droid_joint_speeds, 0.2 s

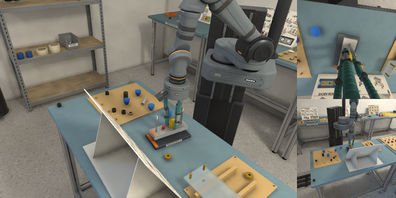R joints -33 94 39 133 -4 9 104, 324 -159 71, 0 0 -100, -25 97 0, 36. Torso joints 869. Base. Camera 1089 21 678, -79 -30 -54, -37 93 2

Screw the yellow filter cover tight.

[0.05, -0.04, -0.25, 0.05, -0.02, 0.23, -0.10, 0.64, 0.000, 0.000, 0.000, 0.00]
